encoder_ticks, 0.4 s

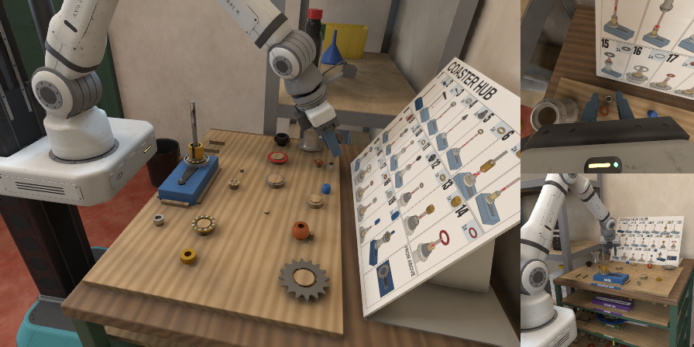R joints 5 28 103 29 24 134, 690 -14 927, 47 15 -87, 30 -96 -1, 31. Torso joints 431. Camera 618 -668 1241, -11 84 -52, 99 16 4
2107,2369,3220,2377,2317,3567,31,431

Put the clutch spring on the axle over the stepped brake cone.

2106,2381,3221,2391,2303,3546,31,431
